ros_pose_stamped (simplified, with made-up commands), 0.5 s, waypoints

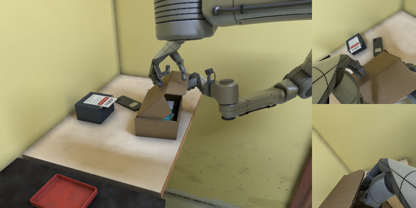R 604 -250 117, 95 9 -31, 11 -99 4, 1, tips 17 41 133, 23 58 136, 7 58 134, -11 47 60. L 589 -130 192, -30 -5 -95, -94 -15 31, 74, tips 11 -6 134, 26 -96 135, 7 -96 135, -11 -44 71. Base. Camera 378 637 544, 29 -82 -50, -94 -33 -1
right_pose: {position: {x: 0.6043, y: -0.2501, z: 0.1165}, orientation: {x: -0.808, y: -0.057, z: -0.586, w: 0.014}}
right_gripper: {position: 0.0008}
right_thumb: {thumb_x: 0.0170, thumb_y: 0.0409, thumb_z: 0.1334}
right_index: {index_x: 0.0226, index_y: 0.0580, index_z: 0.1361}
right_middle: {middle_x: 0.0066, middle_y: 0.0578, middle_z: 0.1344}
right_ring: {ring_x: -0.0109, ring_y: 0.0469, ring_z: 0.0602}
left_pose: {position: {x: 0.5891, y: -0.1300, z: 0.1919}, orientation: {x: 0.751, y: -0.642, z: -0.100, w: 0.121}}
left_gripper: {position: 0.0743}
left_thumb: {thumb_x: 0.0112, thumb_y: -0.0056, thumb_z: 0.1341}
left_index: {index_x: 0.0257, index_y: -0.0961, index_z: 0.1355}
left_middle: {middle_x: 0.0069, middle_y: -0.0961, middle_z: 0.1353}
left_ring: {ring_x: -0.0107, ring_y: -0.0437, ring_z: 0.0712}
base: {forward: 0.0000, left: 0.0000, turn_left: 0.000}

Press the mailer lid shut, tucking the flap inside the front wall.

right_pose: {position: {x: 0.5440, y: -0.2571, z: 0.1465}, orientation: {x: -0.815, y: -0.067, z: -0.575, w: 0.015}}
right_gripper: {position: 0.0216}
right_thumb: {thumb_x: 0.0150, thumb_y: 0.0305, thumb_z: 0.1334}
right_index: {index_x: 0.0235, index_y: 0.0722, index_z: 0.1350}
right_middle: {middle_x: 0.0067, middle_y: 0.0698, middle_z: 0.1341}
right_ring: {ring_x: -0.0109, ring_y: 0.0459, ring_z: 0.0652}
left_pose: {position: {x: 0.5894, y: -0.1292, z: 0.1809}, orientation: {x: 0.753, y: -0.639, z: -0.101, w: 0.121}}
left_gripper: {position: 0.0746}
left_thumb: {thumb_x: 0.0113, thumb_y: -0.0063, thumb_z: 0.1333}
left_index: {index_x: 0.0255, index_y: -0.0963, index_z: 0.1356}
left_middle: {middle_x: 0.0069, middle_y: -0.0962, middle_z: 0.1353}
left_ring: {ring_x: -0.0107, ring_y: -0.0437, ring_z: 0.0713}
